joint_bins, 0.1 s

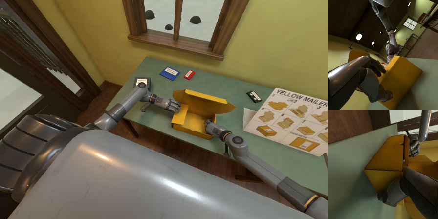R joints 9 62 -61 100 -54 -4 43, 465 -166 22, 68 -8 -73, 10 99 -1, 10, tips 17 33 123, 24 57 123, 6 62 124, -14 60 121. L joints 4 28 -13 90 111 -74 -106, 457 92 80, 20 -71 -68, 18 71 -68, 52, tips 17 -12 124, 27 -81 125, 6 -81 125, -16 -81 121. Torso joints 738. Base. Head 21 60. Camera 108 26 696, 47 18 -87, 36 -93 0

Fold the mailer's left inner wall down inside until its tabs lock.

128 128 128 128 128 128 128 29 128 129 127 128 128 128 128 128 128 128 128 128 127 128 124 137 120 136 136 138 128 128 128 128 128 128 128 128 128 128 128 128 128 128 128 128 128 128
